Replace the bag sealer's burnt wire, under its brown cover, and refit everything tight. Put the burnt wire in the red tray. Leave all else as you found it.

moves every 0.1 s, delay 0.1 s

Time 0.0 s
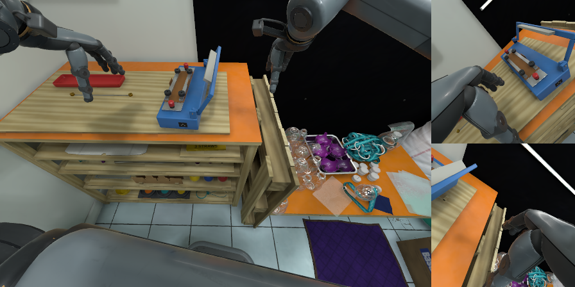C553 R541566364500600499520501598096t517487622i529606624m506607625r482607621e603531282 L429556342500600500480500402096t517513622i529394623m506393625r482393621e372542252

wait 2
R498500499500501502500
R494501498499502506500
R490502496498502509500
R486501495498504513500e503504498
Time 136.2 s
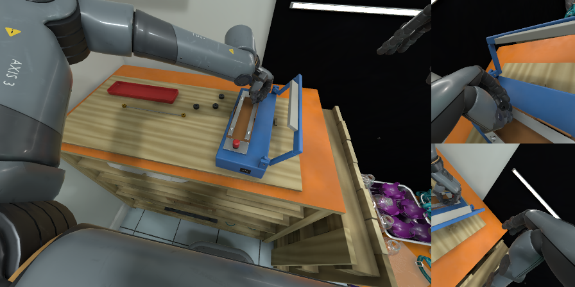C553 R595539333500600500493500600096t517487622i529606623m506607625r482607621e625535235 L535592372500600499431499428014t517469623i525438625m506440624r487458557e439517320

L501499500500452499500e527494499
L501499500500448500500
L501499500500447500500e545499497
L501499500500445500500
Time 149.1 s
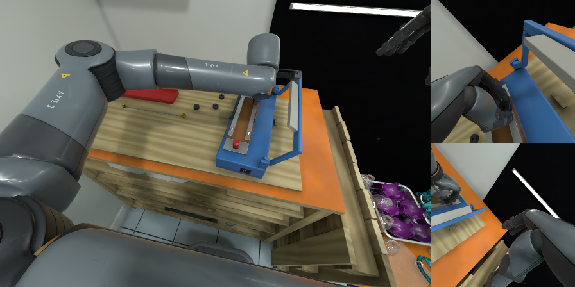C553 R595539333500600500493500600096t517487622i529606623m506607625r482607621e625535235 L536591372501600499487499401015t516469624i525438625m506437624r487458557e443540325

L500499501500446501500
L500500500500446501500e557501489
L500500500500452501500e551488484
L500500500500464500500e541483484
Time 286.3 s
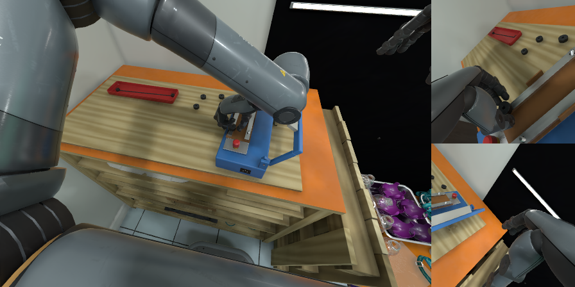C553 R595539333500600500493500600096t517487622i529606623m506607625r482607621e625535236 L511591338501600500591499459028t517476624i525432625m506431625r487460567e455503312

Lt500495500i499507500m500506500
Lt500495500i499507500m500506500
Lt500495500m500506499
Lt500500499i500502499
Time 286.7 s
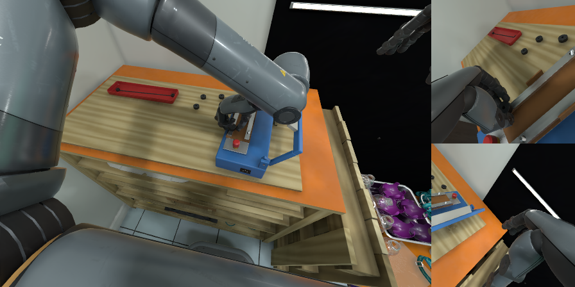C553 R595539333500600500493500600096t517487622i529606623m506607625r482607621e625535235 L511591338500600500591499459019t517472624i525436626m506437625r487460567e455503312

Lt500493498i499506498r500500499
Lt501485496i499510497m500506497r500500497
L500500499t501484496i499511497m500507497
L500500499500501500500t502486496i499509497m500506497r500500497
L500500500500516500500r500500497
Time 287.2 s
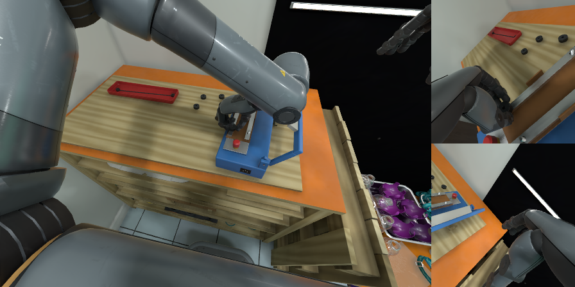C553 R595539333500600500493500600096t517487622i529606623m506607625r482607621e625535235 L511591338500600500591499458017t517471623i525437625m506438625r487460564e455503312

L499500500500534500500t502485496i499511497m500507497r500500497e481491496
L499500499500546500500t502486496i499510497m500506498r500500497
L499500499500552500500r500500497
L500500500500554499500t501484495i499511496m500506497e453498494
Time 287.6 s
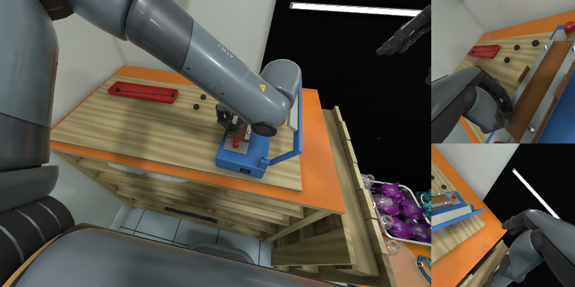C553 R595539333500600500493500600096t517487622i529606623m506607625r482607621e625535236 L510591338500600499565499424016t517471623i525438625m506439624r487459561e447500311

L499500499500554499500t501482494i499512496m500507497r500499498
L499500499500554500500t502480494m500507497r500499498
L499500499500554500500e449512488
L499500499500554499500t501481494i499513496r500499499
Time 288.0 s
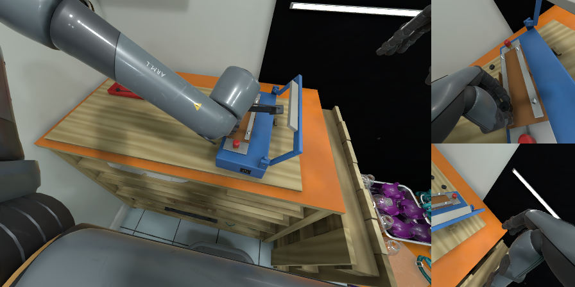C553 R595539333500600500493500600096t517487622i529606623m506607625r482607621e625535235 L511591338500600499478499402016t517470623i525437625m506439624r487459558e420503307

L499500499500553499500e466507485
L498500500500544500500e485495487
L499500500499532500500
L499500500499524500500
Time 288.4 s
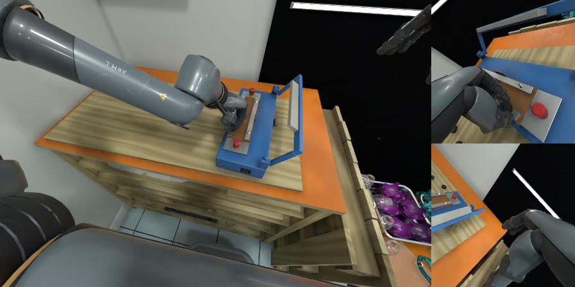C553 R595539333500600500493500600096t517487622i529606623m506607625r482607621e625535235 L511591337500600500419500441016t517470623i525437625m506438624r487458557e413502302

L498500501500523500500
L499500501500523500500e504498501
L499500501500524500500e493519509
L499500501500526500500t502483495r500499499e485534515
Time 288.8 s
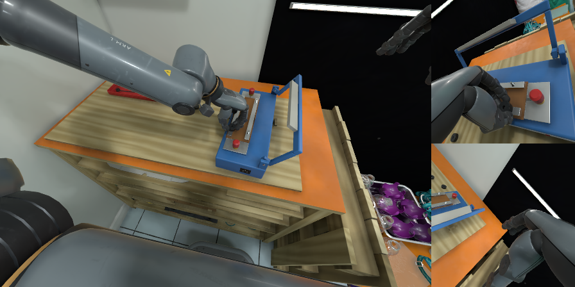C553 R595539333500600500493500600096t517487622i529606623m506607625r482607621e625535236 L510591338500600500404500473016t517470623i525437625m506438624r487458557e412503303

L499500501500527500500t502485495i499512496m500507497e488538517
L499500501500529501500e493540518
L499500501500538501500t501483495i499513496e502543521
L499500501500548500500t501482495m500508497
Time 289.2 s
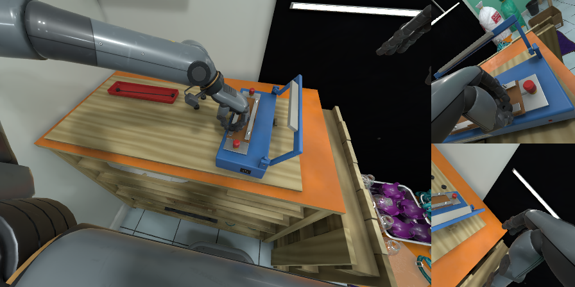C553 R595539333500600500493500600096t517487622i529606623m506607625r482607621e625535235 L510591338500600500401500516016t517470623i525437625m506439624r486457556e410521311

L499500501499552500500
L499500501500555501500t501482494e540520524
L500500501500555501500
L500500501500553501500e546511516
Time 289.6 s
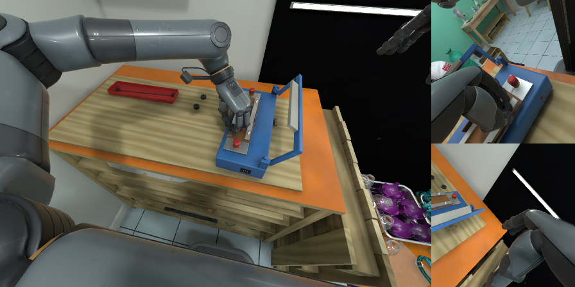C553 R595539333500600500493500600096t517487622i529606623m506607625r482607621e625535235 L510591338500600500443500582016t517470623i525437625m506438625r486457556e425531320

L500500501500550500500
L500500500501544500500e536499506
L500500500501527501500
hold
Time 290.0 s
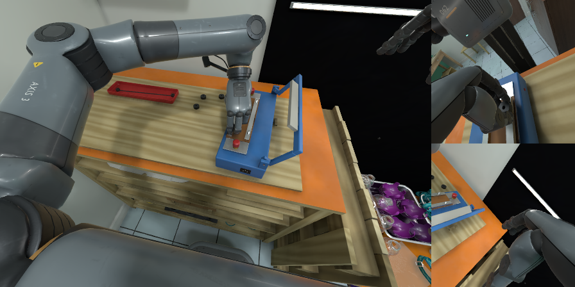C553 R595539333500600500493500600096t517487622i529606623m506607625r482607621e625535235 L510591338501600499508500600016t517470623i525437625m506439625r486457556e439532323

hold
Lt501487497i499510497m500504498
Lt501490498i499508498m500503499
L500499500t500497499i500503499m500501499
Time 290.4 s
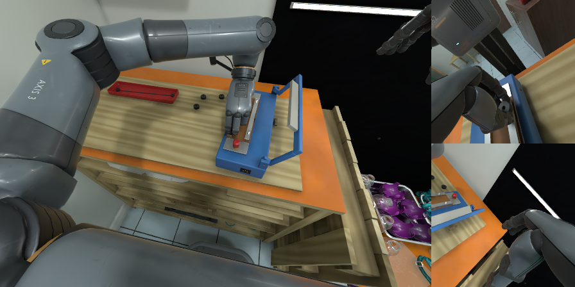C553 R595539333500600500493500600096t517487622i529606623m506607625r482607621e625535236 L510591338500600500511500599016t517471623i525438625m506439625r486457556e440532324

L500499500500499500500t500500499i500499500m500499500
L500500501500498500500t500501500i500499500
L500500500500495500500t500501500i500498500m500498500
L499499500500481500500t500502500i500498500m500498500e486496498
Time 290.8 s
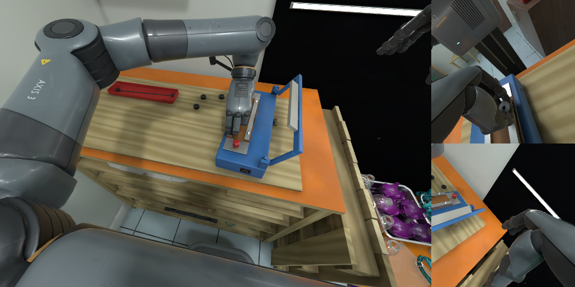C553 R595539333500600500493500600096t517487622i529606623m506607625r482607621e625535236 L510591338500600500510500600020t517472623i525436626m506437625r486457556e440532324

L499499500500465500500t500504500i501495500m500494500r500501502
L499500500501455500500t500504500i500495499m500495500r500502506e463492491
L499500499500449499500t500501500i500497499r500503506
L499499499500445499500i500500499r500502506e455485481
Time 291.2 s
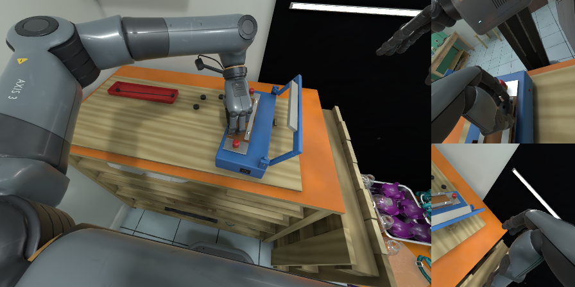C553 R595539333500600500493500600096t517487622i529606623m506607625r482607621e625535235 L510591338499600500456499590029t517476623i526431625m506432625r487459560e425529320

L499500499500445500500r500501505
L500500499500448499500r500500504e466477476
L500500499500451499500
L500499500500457499500
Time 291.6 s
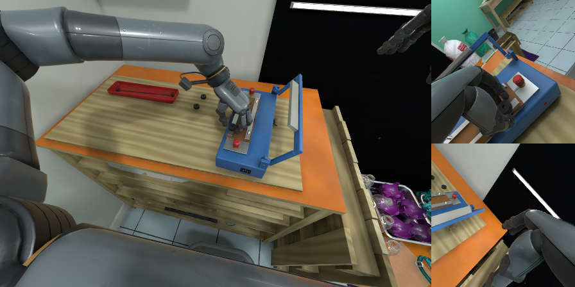C553 R595538333500600500493500600096t517487622i529606623m506607625r482607621e625535236 L510591338499600500405499530028t517475623i526431624m506431625r487460566e410519310

L501499499501465499500e495470482
L501500499501470500500
L500500500500471500500e505473487
L500500499500471500500
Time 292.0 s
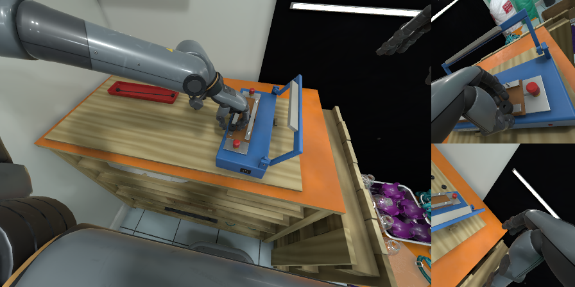C553 R595539333500600500493500600096t517487622i529606623m506607625r482607621e625535236 L510591338499600499402499478028t517475623i526431624m506431625r487460566e410507304

L500500499500471500500
L500500499500471499500e499503501
L500500500500467499500
L501500500500458500500
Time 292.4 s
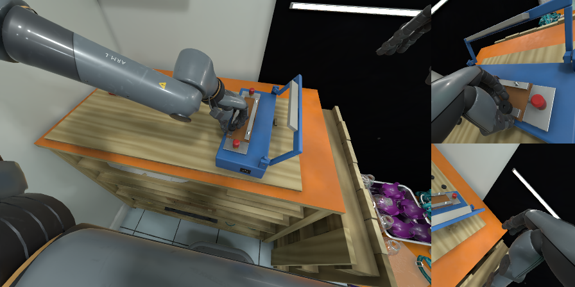C553 R595539333500600500493500600096t517487622i529606623m506607625r482607621e625535235 L510591337500600499421499438028t517475623i526431624m506431625r487460566e410507304

L502500501500449500500e528496514
L502500501501446500500
L502499500501446500500e549487514
L501499500500446500500
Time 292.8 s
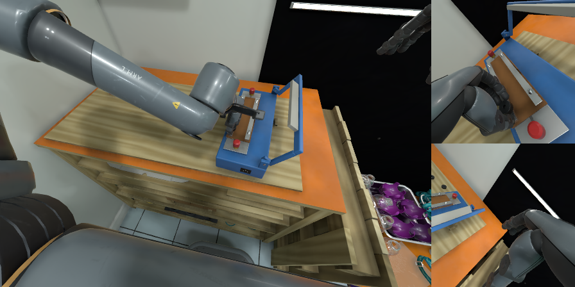C553 R595538333500600500493500600096t517487622i529606623m506607625r482607621e625535236 L510591338500600499475499403028t517475623i526431624m506431625r487460566e420505308

L500500500500446501500e554493508
L500501500500446501500
L501500500500447501500e545502505
L501500499499450500500
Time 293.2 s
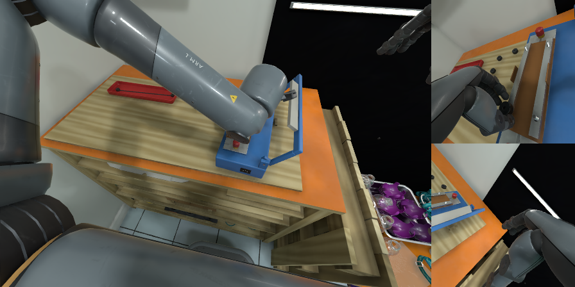C553 R595538333500600500493500600096t517487622i529606623m506607625r482607621e625535236 L510591338501600500562500422028t517475623i526431624m506431625r487460566e446503313

L501500499499460500500
L500500499499479501500
hold
hold
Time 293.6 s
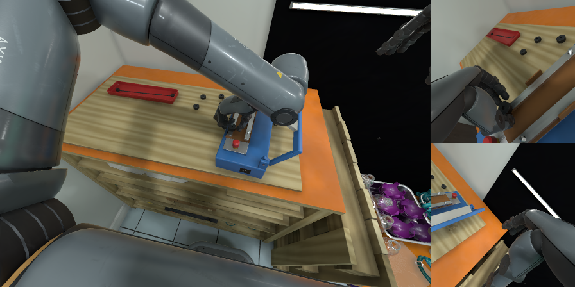C553 R595539333500600500493500600096t517487622i529606623m506607625r482607621e625535235 L510591338500600500591500458028t517475623i526431624m506431625r487460566e453505314

hold
Lt500496500i500504500m500505500
hold
Lt500496500i500504500m500506500
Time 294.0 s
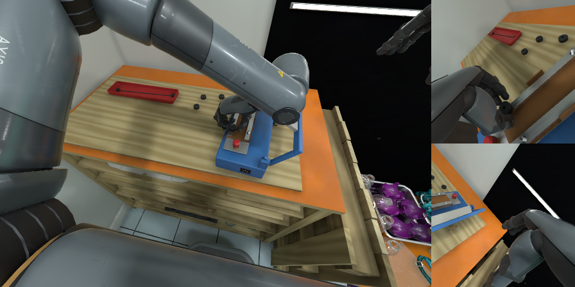C553 R595539333500600500493500600096t517487622i529606623m506607625r482607621e625535235 L511591338500600500591500458024t517474623i525433624m506434625r487460566e453505314

Lt500496500i500504500m500506500
Lt500501500i500504500m500501499
Li500504500m500500499
Lt501491498i500503499m500506498
Lt502480494i499508497m500511496r500500497
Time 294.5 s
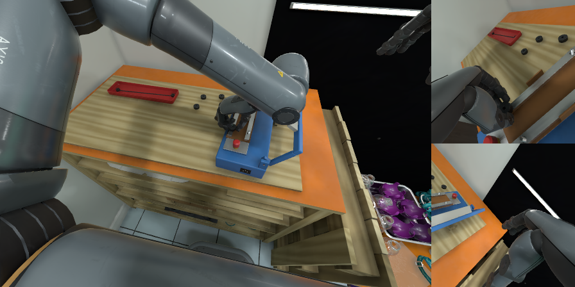C553 R595539333500600500493500600096t517487622i529606623m506607625r482607621e625535235 L511591338500600500591500458020t517473624i525437625m506436625r487460566e453505314

L500500499500506500500t502480494i499508497m500511496
L500500500500523500500t502478493i499510497m500512495r500500497
L500500500500539499500r500500497e476491496
L499500500500548499500t502478492i499511496m500513494r500500497
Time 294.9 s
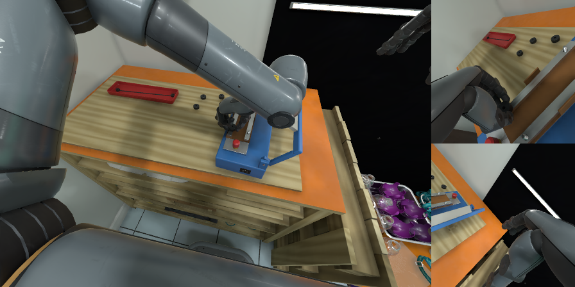C553 R595539333500600500493500600096t517487622i529606623m506607625r482607621e625535235 L510591338500600499579500438015t517470623i525438624m506438625r487460563e448503313

L499500500500552500500t502475491i499512496m500514494r500500497
L500500500500554500500t503471489i499513495m500515493r500500497e451501493
L499500499500554499500t503470488i499514495m500515493
L499500499500554499500r500499498e447510488
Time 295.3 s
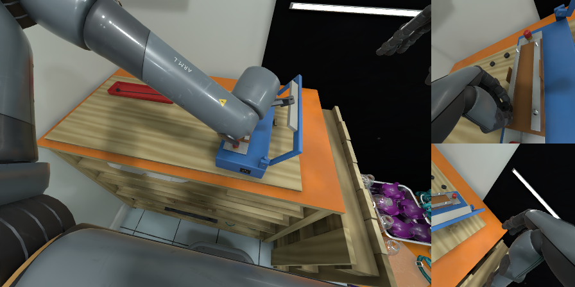C553 R595539333500600500493500600096t517487622i529606623m506607625r482607621e625535235 L511591338500600499511499401015t517470623i525439624m506439624r487460559e428504310

L499500500500554500500
L499500500500554500500
L499500500500550499500r500499499e472504485
L498500500499539499500e490492487
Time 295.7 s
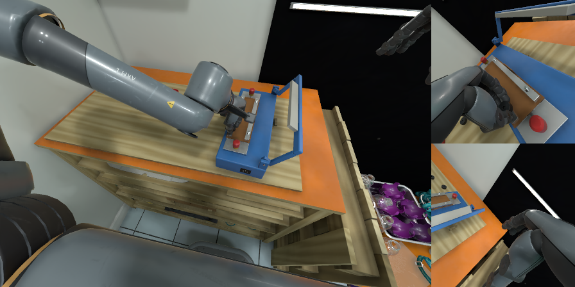C553 R595539333500600500493500600096t517487622i529606623m506607625r482607621e625535235 L511591337499600499435499424014t517469623i525438624m506439625r487459558e411507304

L499500500499529500500
L499500500499526500500
L499500501500525500500t503472488m500516492r500499499
L499500501500525500500t502475490i499513495m500515493e500507505
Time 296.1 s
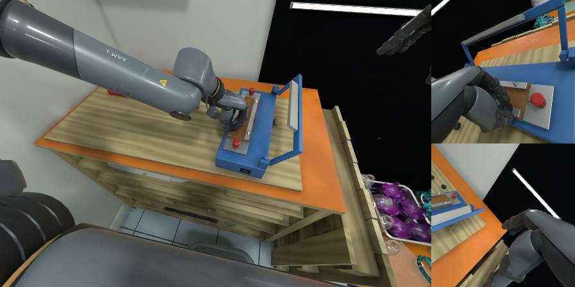C553 R595539333500600500493500600096t517487622i529606623m506607625r482607621e625535235 L510591337500600499410499457014t517469623i525438624m506438625r487458557e411504302

L499500500500526500500t501479493i499511496m500512495e492525512
L499500500500527500500e490535515
L499500500500530500500t501480493i499510497e494539517
L499501500500539501500t501478492i499511496m500513494e502545522
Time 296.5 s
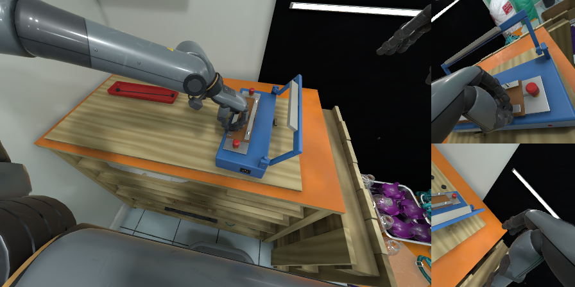C553 R595539333500600500493500600096t517487622i529606623m506607625r482607621e625535235 L510591338500600500400500500015t518469623i525438624m506438625r486457556e409516308

L499500500500547500500t501474490i499514495m500515493
L499500500500548500500t500471488i499515494m500516492
L499500500500542500500
L499500499500525500500
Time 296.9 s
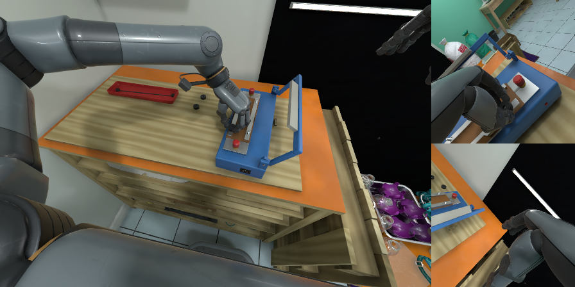C554 R595539333500600500493500600096t517487622i529606623m506607625r482607621e625535235 L510591338500600500421500562014t519469623i525438624m506439625r486457556e417530317

L499500499500509500500
hold
hold
Lt498478492i499511496m500512495
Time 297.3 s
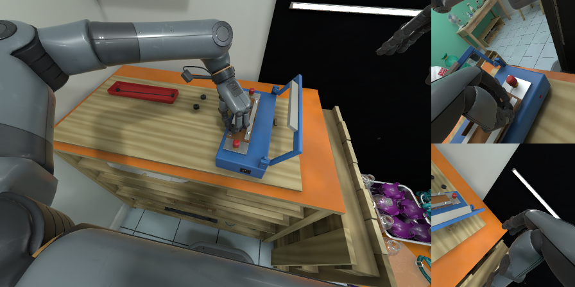C553 R595539333500600500493500600096t517487622i529606623m506607625r482607621e625535235 L510591338500600500431501572015t520469623i525438624m506439625r486457556e419531318

Lt499492498i500504499m500504498
Lt500501500i500499500m500499500
Lt500501500i500499500m500499500
Lt500502500i500498500m500498500
Lt500502500i500498500m500498500
Lt499505500i501495500m500493500r500501502
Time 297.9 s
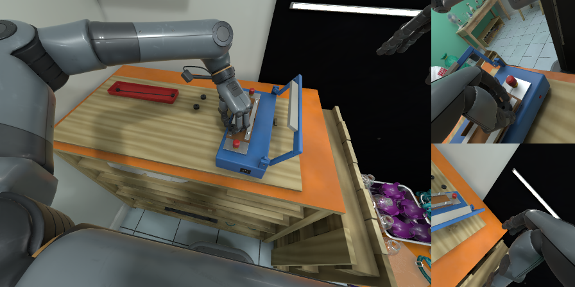C553 R595539333500600500493500600096t517487622i529606623m506607625r482607621e625535236 L510591338500600500431500572019t521472623i525435624m506436625r486457556e419531318

Lt498507500i501493500m500490499r500501505
Lt497506500m500493500r500501505
Lm500497500r500501505
L500498500t498501500r500501505
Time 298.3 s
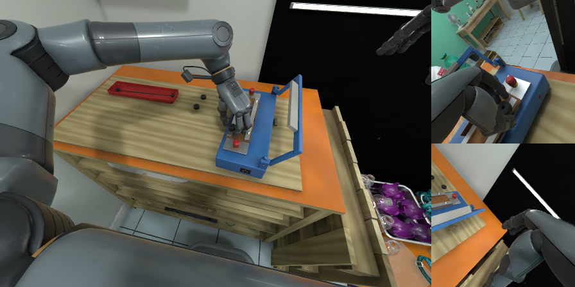C553 R595539333500600500493500600096t517487622i529606623m506607625r482607621e625535235 L510591338500600500431500572034t518478623i526428624m506427624r487458561e419531318

L500490500m500501500r500501505
L499481502500499500500
L496477510500493500500e497488496
L492479520500487500500
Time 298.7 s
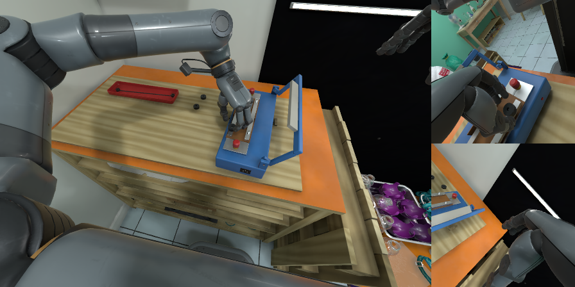C553 R595539333500600500493500600096t517487622i529606623m506607625r482607621e625535235 L509584340500600500428500569034t517479623i526428624m506428625r487460566e418528317

L486489535500480500500
L480501547500474500500
L478511553500472500500e491503496
L478516554500471500500e495503498
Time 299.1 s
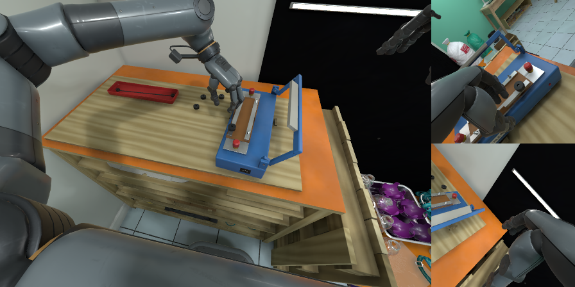C553 R595539333500600500493500600096t517487622i529606623m506607625r482607621e625535235 L502584359500600499408500539034t517479623i526428624m506428625r487460566e414528315

L479519552500472500500e498505500
L479521552501472500500e500507502
L479524552501471500500e503508504
L479526551501471500500e506508505
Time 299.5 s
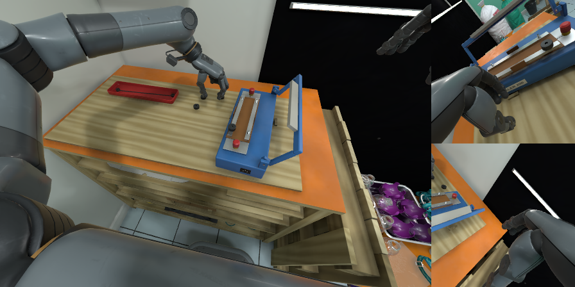C553 R595539333500600500493500600096t517487622i529606623m506607625r482607621e625535236 L492593382500600499400500496034t517479623i526428624m506428625r487460566e414531316

L480525548501473500500
L483522544501476500500
L488517533501482500500
L492512521501488500500
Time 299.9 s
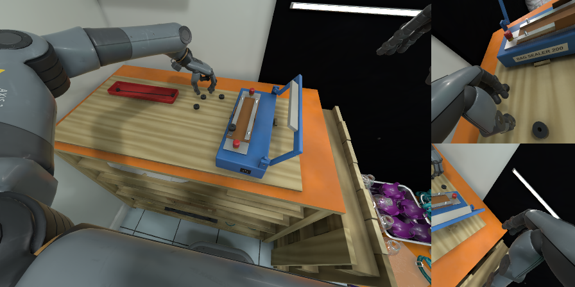C553 R595539333500600500493500600096t517487622i529606623m506607625r482607621e625535235 L485602400501600499408500462034t517479623i526428624m506428625r487460566e419535319

L496506510501494501500
hold
hold
hold
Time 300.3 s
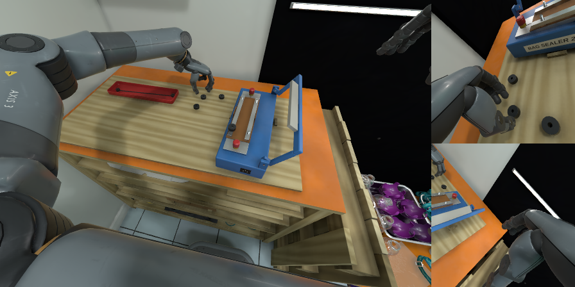C553 R595539333500600500493500600096t517487622i529606623m506607625r482607621e625535235 L484603403500600500410500457034t517479623i526428624m506428625r487460566e420536319

L500506499
L500511499
L500513499
L500512500
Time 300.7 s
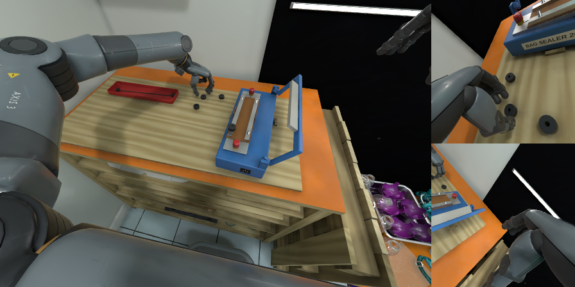C553 R595539333500600500493500600096t517487622i529606623m506607625r482607621e625535235 L484607403500600500410500457034t517479623i526428624m506428625r487460566e420537319

L501511500e502503500
L501509500e503502501
L500505500e502501501
hold
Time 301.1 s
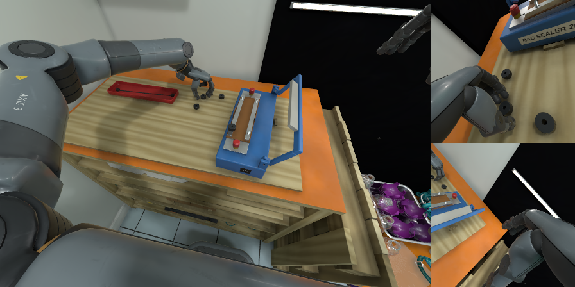C553 R595538333500600500493500600096t517487622i529606623m506607625r482607621e625535236 L484611403500600500410500457034t517479623i526428624m506428625r487460566e420538320

hold
Lt500497500i500502500m500503500
Lt500495500i500504500m500505500
Lm500505500
Lt500496500i500504500m500505500
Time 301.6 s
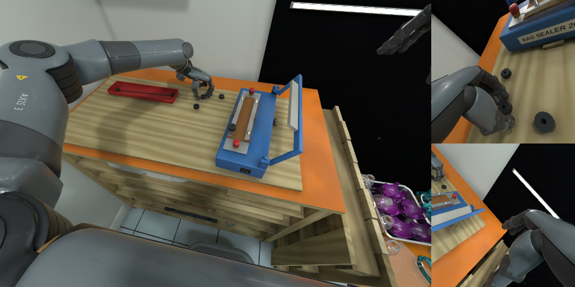C553 R595538333500600500493500600096t517487622i529606623m506607625r482607621e625535236 L484611403500600500410500457026t517475623i526431624m506432625r487460566e421538320

Lt500496500i500504500m500505500
Li500504500m500505500
Lt500496500i500504500m500505500
Lt500501500i500504500m500500499
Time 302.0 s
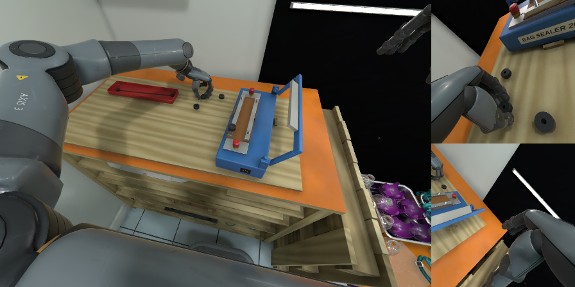C553 R595538333500600500493500600096t517487622i529606623m506607625r482607621e625535236 L484611403500600500410500457020t517472624i525435624m506437625r487460566e421538320

Li500505500m500499500
Lt500495499i500501500m500503499
Lt501489498i500501499m500506499r500500498
Lt501490498m500505499r500500497
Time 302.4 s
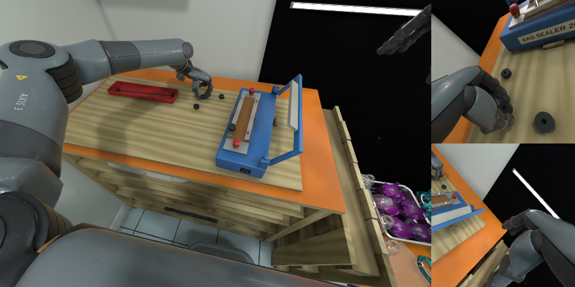C553 R595538333500600500493500600096t517487622i529606623m506607625r482607621e625535236 L484611403500600500410500457018t517472624i525437625m506438625r487460566e421538320

L500499499500499500500i500502499
L501490499500497500500i500504499m500505498r500500497
L503480499500493500500r500500497
L510470495500484500500t500492498
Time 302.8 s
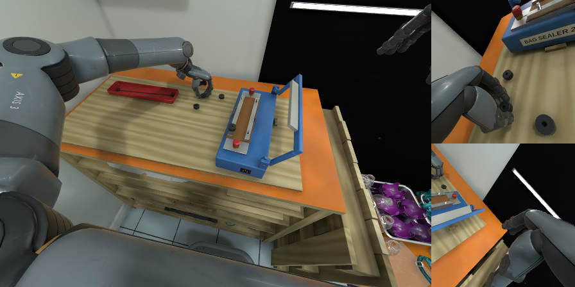C553 R595538333500600500493500600096t517487622i529606623m506607625r482607621e625535235 L484607402500600500412500452017t517471624i525436624m506438625r487459562e419535319

L517466489500475500500r500500497e499454489
L521469486501472500500t501491498e510446488
L523475486500472500500t501489497i500504499m500506497r500499497e519451489
L524478486500472500500t501488497i500505499m500507497e522461491
